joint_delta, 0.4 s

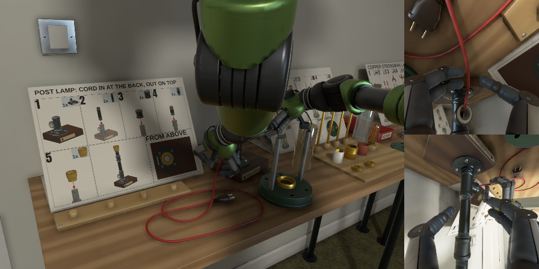R joints 20 -6 88 63 -37 166, 552 -215 158, 42 69 -59, -89 44 -12, 60, tips 0 -39 145, 12 38 146, -12 38 147. L joints -42 18 50 -61 -52 -59, 553 -86 42, 37 -21 -91, 77 61 17, 25, tips 0 22 129, 12 -20 130, -12 -20 130. Torso joints 817. Base. Camera -97 335 451, 81 -46 -36, -48 -88 5

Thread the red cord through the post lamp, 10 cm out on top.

R500500500500500500501t500500500i500500500m500500500 L496506494508483502498t500498500i500503500m500503500 B500500500
